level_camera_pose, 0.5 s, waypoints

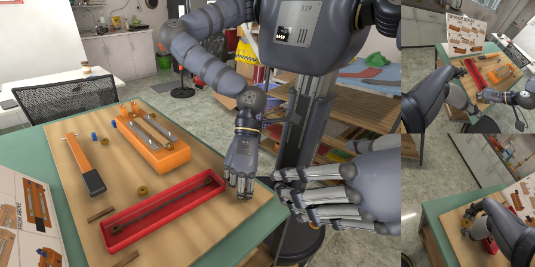R 101 414 380, 0 100 0, -30 0 -95, 22, tips 15 27 125, 24 64 125, 7 63 126, -10 40 66, -21 39 60. L 148 186 213, -19 57 80, 92 -18 34, 96, tips 15 12 123, 21 -106 124, 4 -106 125, -13 -107 122, -28 -104 102. Base. Camera 441, -2 54 84, 100 3 0
R525603345500600500470500405022t500500500i500500500m500500500r500500500l500500500 L537546303481557580592482534096t500500500i500500500m500500500r500500500l500500500 B500500500

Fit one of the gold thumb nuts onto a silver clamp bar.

R525603345500600500469500405005t501512497i499494499m500497498r500500495l501501495
